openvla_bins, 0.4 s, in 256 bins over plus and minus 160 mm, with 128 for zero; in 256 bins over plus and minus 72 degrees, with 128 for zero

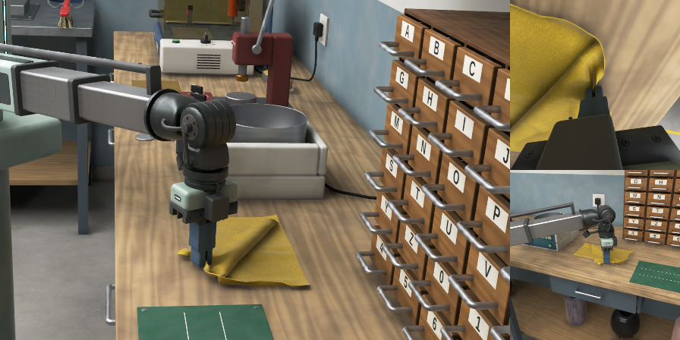R -85 136 1343, -7 94 33, -81 14 -57, 2. Camera 595, 6 -94 -33

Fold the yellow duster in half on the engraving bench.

148 107 112 125 172 143 0
